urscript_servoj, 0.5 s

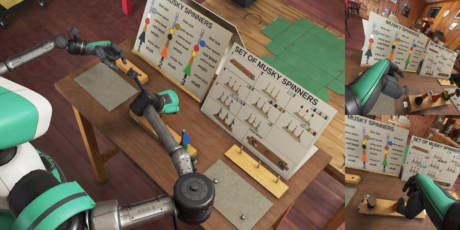R joints 92 33 -93 108 -132 69 -74, 524 10 172, 10 37 -93, 97 -25 0, 9, tips 18 29 106, 18 64 108, 7 43 74, -10 40 66, -22 39 60. L joints 17 60 -12 99 101 -41 27, 542 257 178, 12 -86 -50, -99 -13 0, 14, tips 15 -27 124, 15 -68 126, 6 -43 74, -10 -40 66, -21 -39 60. Torso joints 312. Base. Camera -10 -590 1181, 42 43 -80, 72 -69 1
servoj([1.6143, 0.5840, -1.6296, 1.8915, -2.3026, 1.2110, -1.2966]) # right
rq_move(230) # right
set_thumb([0.018, 0.029, 0.106]) # right
set_index([0.018, 0.064, 0.108]) # right
set_middle([0.007, 0.043, 0.074]) # right
set_ring([-0.010, 0.040, 0.066]) # right
set_little([-0.022, 0.039, 0.060]) # right
servoj([0.2939, 1.0437, -0.2034, 1.7298, 1.7691, -0.7182, 0.4679]) # left
rq_move(218) # left
set_thumb([0.015, -0.027, 0.124]) # left
set_index([0.015, -0.068, 0.126]) # left
set_middle([0.006, -0.043, 0.074]) # left
set_ring([-0.010, -0.040, 0.066]) # left
set_little([-0.021, -0.039, 0.060]) # left
set_torso([0.312])
set_base([0.000, 0.000, 0.0000])

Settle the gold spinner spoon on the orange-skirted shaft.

servoj([1.5784, 0.5786, -1.6544, 1.8835, -2.3535, 1.1852, -1.2732]) # right
rq_move(229) # right
set_thumb([0.018, 0.030, 0.106]) # right
set_middle([0.007, 0.044, 0.074]) # right
set_ring([-0.010, 0.040, 0.065]) # right
set_little([-0.021, 0.039, 0.060]) # right
set_thumb([0.015, -0.026, 0.124]) # left
set_index([0.015, -0.067, 0.126]) # left
set_little([-0.021, -0.039, 0.059]) # left
